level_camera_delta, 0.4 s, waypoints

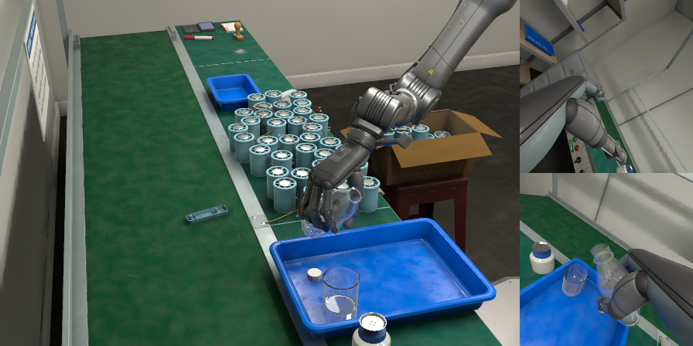R 143 736 1117, 2 98 -20, -88 -8 -47, 21, tips 18 35 146, 25 69 147, 5 77 148, -15 87 144, -33 106 130. L 837 617 705, -98 -9 16, 16 -2 99, 114, tips 18 13 147, 25 -124 148, 5 -124 149, -15 -125 145, -33 -123 122. Camera 894, -1 48 88, 100 2 0

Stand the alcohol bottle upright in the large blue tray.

R538484502470467466485t502518495i500492498m500496498r500498500l501501500 L500500500500500500500
